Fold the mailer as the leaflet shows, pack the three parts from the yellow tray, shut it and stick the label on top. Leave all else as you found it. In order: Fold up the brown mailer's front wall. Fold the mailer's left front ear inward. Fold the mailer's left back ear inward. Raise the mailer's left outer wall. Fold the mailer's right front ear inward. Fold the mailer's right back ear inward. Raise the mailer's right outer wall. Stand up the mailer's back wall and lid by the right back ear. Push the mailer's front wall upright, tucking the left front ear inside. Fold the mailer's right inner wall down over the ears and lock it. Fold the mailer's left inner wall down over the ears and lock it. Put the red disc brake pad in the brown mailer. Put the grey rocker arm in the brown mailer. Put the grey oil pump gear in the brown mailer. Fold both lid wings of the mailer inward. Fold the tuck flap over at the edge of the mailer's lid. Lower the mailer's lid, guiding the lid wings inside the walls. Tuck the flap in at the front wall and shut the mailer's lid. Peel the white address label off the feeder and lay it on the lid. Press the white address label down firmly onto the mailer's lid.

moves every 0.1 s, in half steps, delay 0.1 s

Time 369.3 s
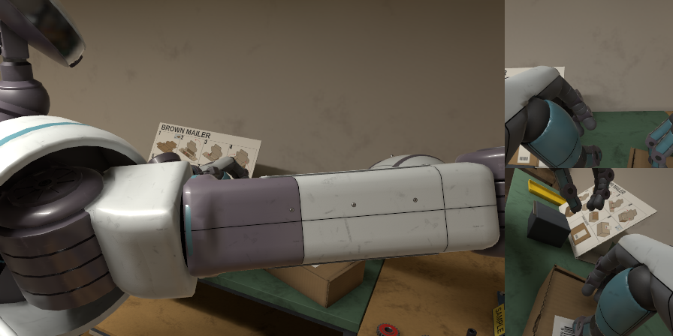C519 R534628484485596523449473581033t523530654i530584655m506584655e571539350 L500604498562574525486542410024t521464653i530420654m506420654e378652479

R493518495t498502499
R501516502
hold
hold
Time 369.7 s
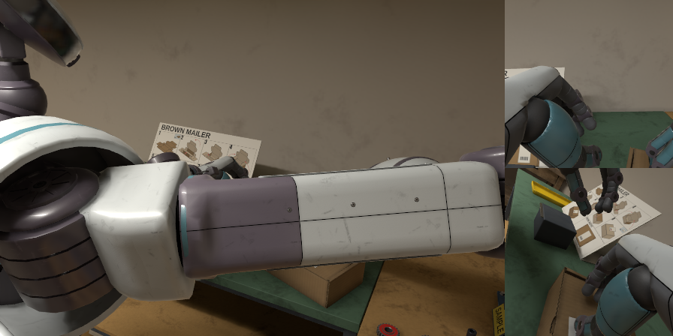C519 R532629481486596523449473582030t522534653i530584655m506584655e571537347 L500604497562574525486542410024t521464653i530420654m506420654e378652479

R498508504t499498501
R500496503t499498501
R509492495
R526496479
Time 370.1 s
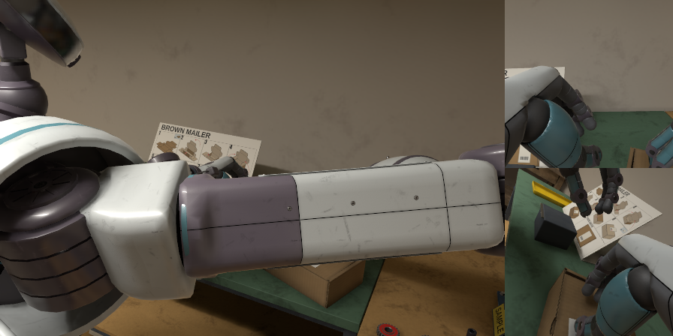C519 R532628481486596523449473581032t521532653i530584655m506584655e571537348 L500604498562574525486542410024t521464653i530420654m506420654e378653479

R529504472
R516516482t500501500
R505518496
Rt500498500
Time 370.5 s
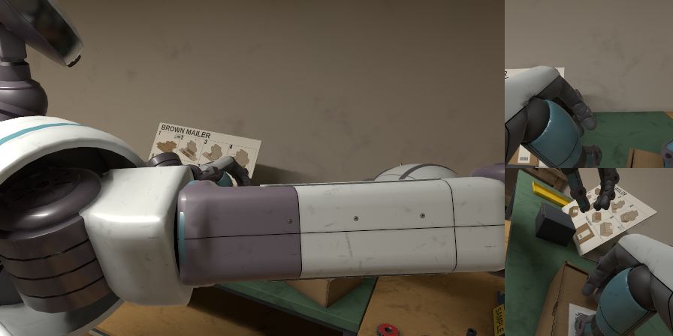C519 R536629477485596524449472581029t521535653i530584655m506584655e571540342 L500604497562574525486542411024t521464653i530420654m506420654e378652479

hold
Rt500496501
R498506504t500496501
R498496504t500495501
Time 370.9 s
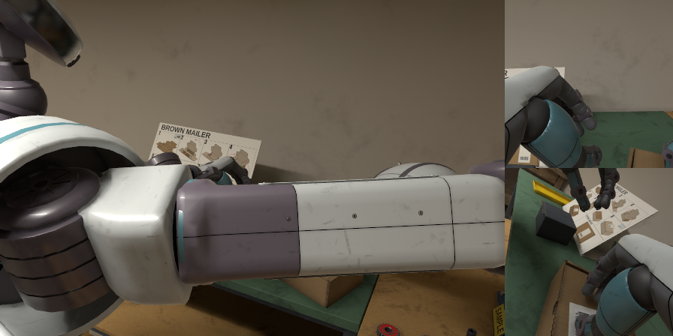C519 R536629477486596523449473582029t522535653i530584655m506584655e571539342 L500604497562574525486542410024t521464653i530420654m506420654e378652479

R508492494
R524494476
R526504471t500501500
R516516482
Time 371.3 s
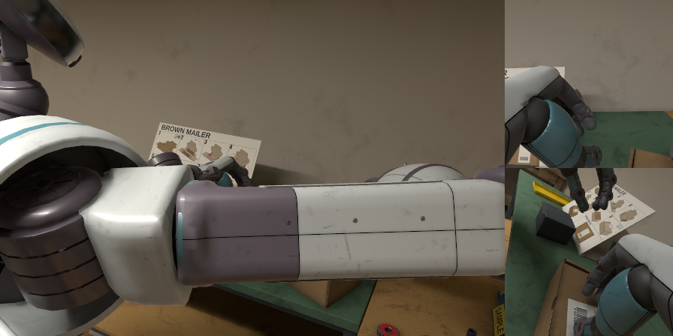C519 R539628474485596523449473581033t522530653i530584655m506584655e571540339 L500604498562574525486542410024t521464653i530420654m506420654e378652479

R505518496
R500516503
R498514504
Rt499497501
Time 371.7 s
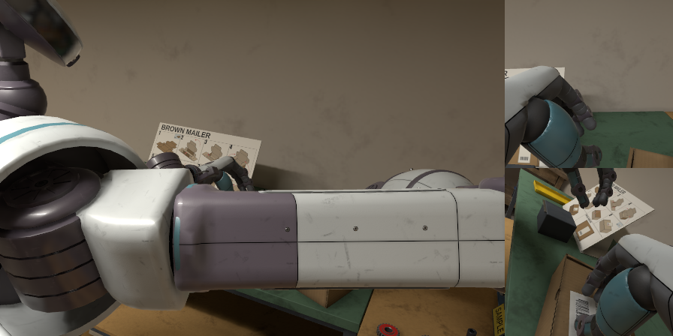C519 R541629473486596523449473582030t522534653i530584655m506584655e571541337 L500604497562574525486542410024t521464653i530420654m506420654e378652479

hold
hold
R498492504t498496501
R498468501t498495501i500501500m500501500
R502446493
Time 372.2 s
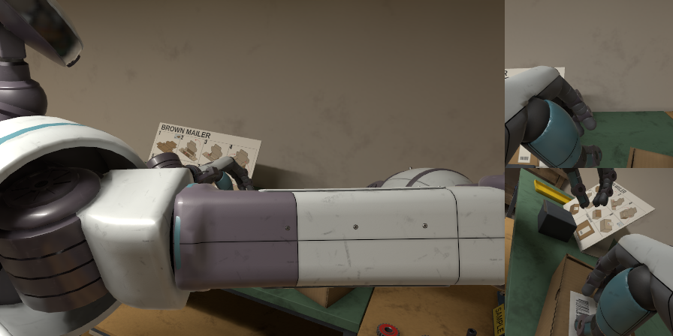C519 R540628473486596522449473582031t522533653i530584655m506584655e571541337 L500604497562574525486542410024t521464653i530420654m506420654e378653479

R507438477t500500499i500501500e494472464
R514436453t501498500i500503500m500503500e488476443
R518436437t501500500i500501500m500501500e484482423
R523438427t500497500i500504500m500503500
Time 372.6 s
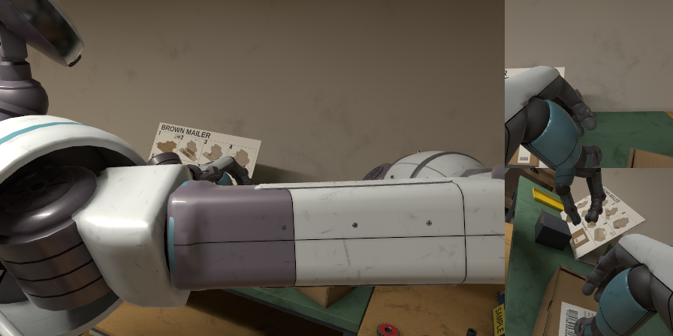C519 R541618470485596523449473581034t521530653i530585655m506585655e569535329 L500604498562574525486542410024t521464653i530420654m506420654e378652479

R523438427t500499500i500501500m500501500
R522440431t500496500i500504500m500504500
R521444437t500499500i500501500m500501500
R517454448t500496500i500504500m500503500
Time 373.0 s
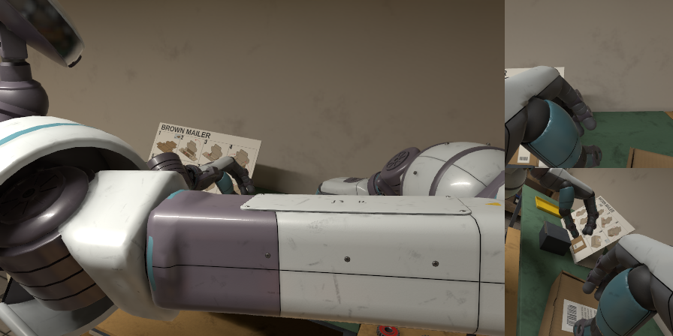C519 R547603453486596524449472581041t521528654i530588655m506589655e565535311 L500604498562574525486542410024t521464653i530420654m506420654e378653479

R513468462t500495500i500505500m500505500
R508484481
R503494495
hold
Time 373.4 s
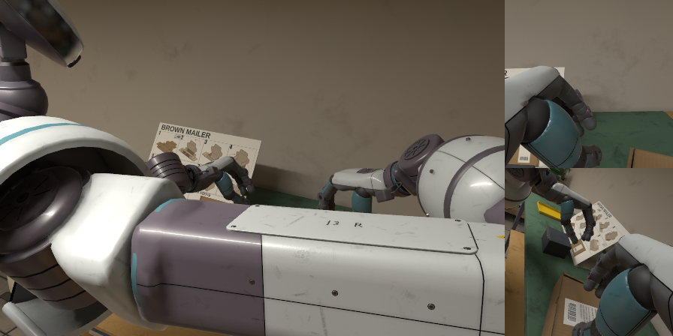C519 R550596445486596524449472581051t521523654i530594655m506594655e561537302 L500604497562574525486542410024t521464653i530420654m506420654e378653479

hold
hold
hold
hold
